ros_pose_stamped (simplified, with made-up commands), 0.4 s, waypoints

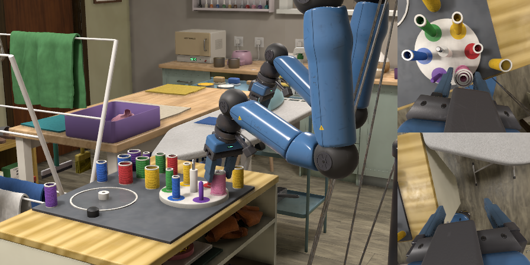R 474 -312 143, 35 -1 -94, -1 -100 0, 94. L 384 108 76, 30 -17 -94, -50 -87 0, 50. Base. Camera -383 1543 604, 48 -84 -24, -87 -50 -1
right_pose: {position: {x: 0.4741, y: -0.3125, z: 0.1430}, orientation: {x: 0.984, y: -0.005, z: 0.175, w: 0.002}}
right_gripper: {position: 0.0940}
left_pose: {position: {x: 0.3842, y: 0.1080, z: 0.0756}, orientation: {x: 0.952, y: -0.252, z: 0.168, w: 0.046}}
left_gripper: {position: 0.0498}
base: {forward: 0.0000, left: 0.0000, turn_left: 0.000}

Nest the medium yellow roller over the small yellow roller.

right_pose: {position: {x: 0.4739, y: -0.3123, z: 0.1431}, orientation: {x: 0.984, y: -0.005, z: 0.176, w: 0.002}}
left_pose: {position: {x: 0.3836, y: 0.1005, z: 0.1166}, orientation: {x: 0.959, y: -0.223, z: 0.170, w: 0.041}}
base: {forward: -0.0001, left: -0.0001, turn_left: 0.000}
